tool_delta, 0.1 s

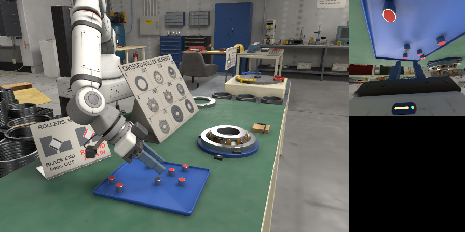R -41 326 603, 71 70 8, -11 0 99, 32. Base. Camera 389, 0 31 95, 100 1 0

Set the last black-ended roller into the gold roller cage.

R513502510
